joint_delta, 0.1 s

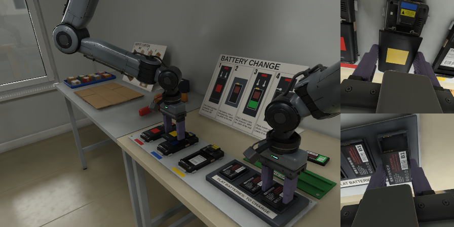R joints 11 50 -65 105 -51 -50 104, 226 -234 58, 0 0 -100, 18 -98 0, 45. L joints -35 24 -28 112 -4 -71 50, 148 175 57, 0 0 -100, 18 -98 0, 66. Torso joints 653. Base. Camera -183 -577 489, 36 85 -40, 90 -42 -8

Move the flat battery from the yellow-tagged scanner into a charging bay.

R495507481511577467456490 L500500500500500500500490 B500500500
